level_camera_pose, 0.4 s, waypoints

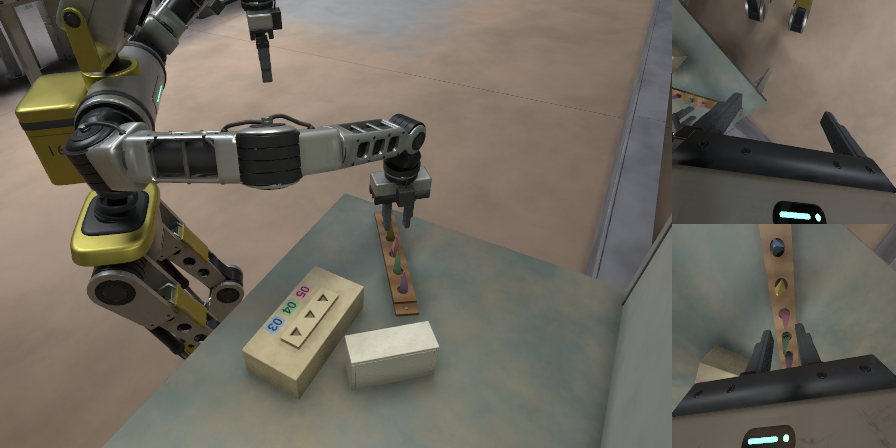R 113 621 721, 0 100 0, 98 0 19, 31. L -164 385 982, 0 100 0, -19 0 98, 110. Base. Camera 728, -1 65 76, 100 2 0
R528655430500600500598500519031 L459596496500600500481500598110 B500500500

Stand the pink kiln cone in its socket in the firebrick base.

R529674430500600500599500515031 L459596495
